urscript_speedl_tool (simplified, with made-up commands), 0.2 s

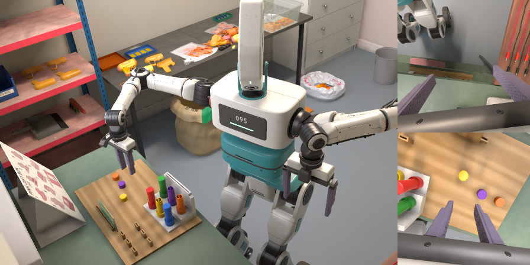R -396 1124 1296, 1 100 0, -76 1 65, 46. L 254 975 907, 0 100 0, 79 0 -61, 128. Base. Camera 1259, -5 60 80, 100 9 0

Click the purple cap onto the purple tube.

right: speedl(in_tool([0.037, 0.162, 0.148, 0.00, 0.01, 0.08]), a=5)
right: rq_move(162)
left: speedl(in_tool([0.000, 0.000, 0.000, 0.00, 0.00, 0.00]), a=5)
left: rq_move(0)
set_base([0.000, 0.000, 0.00])
